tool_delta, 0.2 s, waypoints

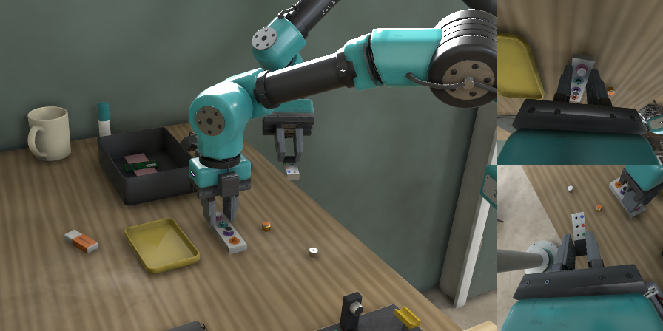R 93 484 1014, 5 57 -82, -100 0 -6, 21. L -33 552 901, 0 100 0, 91 0 42, 26. Camera 1421, 2 45 89, 100 -3 0

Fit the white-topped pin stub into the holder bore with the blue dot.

R500500500500500500479 L500500500500500501483
